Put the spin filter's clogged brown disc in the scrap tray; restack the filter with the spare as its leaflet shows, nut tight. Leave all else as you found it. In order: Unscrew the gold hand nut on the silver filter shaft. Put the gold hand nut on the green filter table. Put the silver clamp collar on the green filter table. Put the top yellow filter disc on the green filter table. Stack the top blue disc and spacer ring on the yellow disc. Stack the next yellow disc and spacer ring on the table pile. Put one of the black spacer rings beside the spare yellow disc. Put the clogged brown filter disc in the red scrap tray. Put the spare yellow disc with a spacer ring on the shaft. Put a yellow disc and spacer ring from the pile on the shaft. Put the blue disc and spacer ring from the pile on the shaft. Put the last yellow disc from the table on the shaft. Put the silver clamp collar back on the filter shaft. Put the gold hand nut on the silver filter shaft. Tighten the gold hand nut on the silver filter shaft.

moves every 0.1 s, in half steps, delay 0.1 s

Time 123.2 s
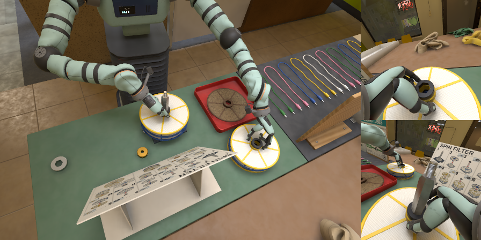C557 R501666370542587527554500416030t514509605i513565605m505538553e398632397 L593676343472587459417500556031t513491604i512431605m505463562e568634447

Rt500498500i500502500 Lt500489499i501509499m500500498
Rt500497500i500502500 Lt501483497i502516497m500500497
Rt500493500i500509500m500499503 Lt501483497i502517497
Rt499489500i500516500m500499506 Lt501480496i502520496m500500497
R493492498t499491500i500517499m500499506
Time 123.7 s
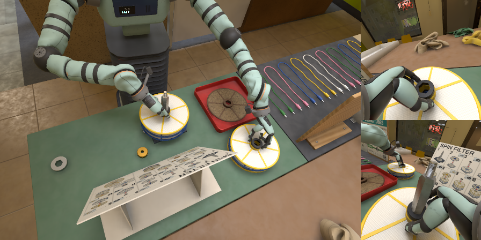C557 R501666370542587527555500416035t514506605i513568605m505537553e398632397 L593676343472587459417500556026t513487604i513433605m505463560e568634447

R478476488t499496499i500512498m500500505 Lm500500497
R463460478500502500500t500501500i500501500m500500504
R447450467i500496501
R433454461500502500500i500495501 L497488503m500500498
R419478458501506499500 L494464503
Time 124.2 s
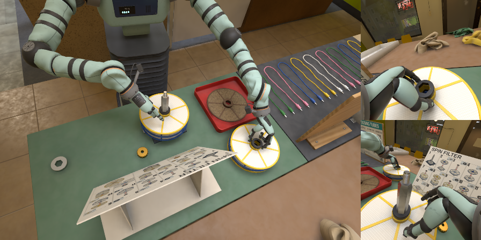C557 R491658364542587527554500416048t513499605i513582605m505536562e391627396 L593676343472587459417500556026t513487605i513433605m505463556e568634447

R412500456501508499500m500500501 L486438505500502500500
R411514458500508500500 L468420513500504500500m500500498
R409520459500508500500 L451412518500506500500
R412522459500508500500 L444412519500506500500
R412524456499510501500 L440414518500508500500
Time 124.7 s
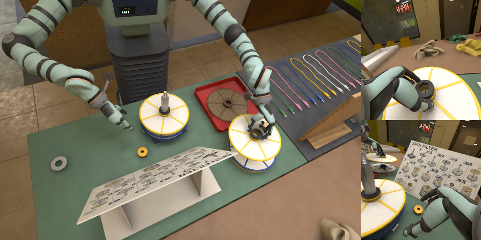C557 R467660352544586524547500412046t513499605i513580605m505536562e375625401 L585658345471587460419500559026t513487604i513433605m505463553e573632451

R414526458499510501500 L439416516500508500500
R412526459500510500500 L440414518500508500500
R412526459500510500500 L441414519501508501500e506468492
R414526458500510500500 L439416519500508503500e503464489
R414526458500508500500 L436418519500508503500
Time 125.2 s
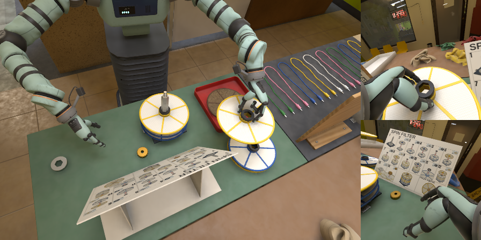C557 R442668339546586520539500408046t513499605i513580605m505536563e365627408 L569635350468587462423500564026t513487604i513433605m505463553e576626452

R414524458499508501500 L431428520501510501500
R415526459499510501500 L420450526500510500500
R415526459499510501500 L409474528500512500500
R415526459499510501500 L406494528501512501500
R422524464500510500500 L403504528501512501500
